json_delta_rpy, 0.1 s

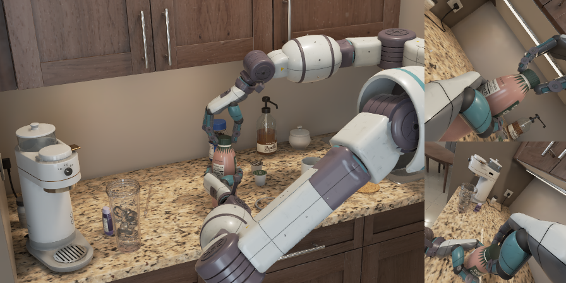R 622 377 241, 2 0 -100, 40 91 1, 34, tips 22 24 153, 29 80 155, 6 77 153. L 636 349 116, 64 -76 2, -76 -64 0, 40, tips 22 -31 151, 30 -96 153, 7 -87 152. Camera -915 1001 867, 87 -33 -36, -37 -93 -4

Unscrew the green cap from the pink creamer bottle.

{"right": {"position": {"x": 0.1, "y": -0.3, "z": 1.5}, "grip": 0.16}, "left": {"position": {"x": 0.4, "y": 0.2, "z": -0.1}, "grip": 0.21}}
